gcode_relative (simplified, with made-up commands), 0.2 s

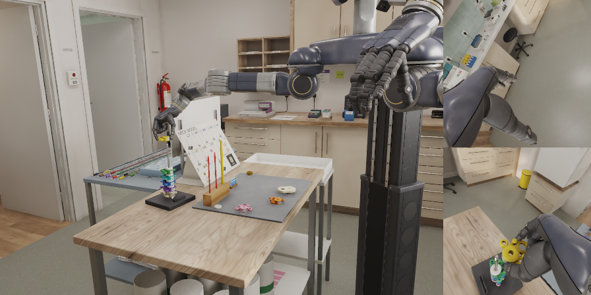R 480 -638 281, 14 40 -91, 94 -34 0, 26, tips 15 17 124, 15 73 125, 6 44 66, -10 42 58, -21 41 53. L 363 379 499, 0 0 -100, -100 0 0, 96, tips 15 12 123, 21 -106 124, 4 -106 125, -13 -107 122, -28 -104 102. Base. Camera 831 805 565, -38 -90 -23, -92 40 -4

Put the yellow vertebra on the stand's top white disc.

T1 G91 G1 X0.6 Y0.3 Z-0.1 A0.0 B0.0 C0.0 S11.4
T1 M100 (thumb) 1.0 2.0 -0.1
T1 M100 (index) 0.9 -2.0 0.0
T1 M100 (middle) 0.0 1.1 -1.4
T1 M100 (ring) 0.1 1.1 -1.2
T1 M100 (little) -0.3 1.0 -1.4
T2 G91 G1 X-0.3 Y-0.3 Z0.2
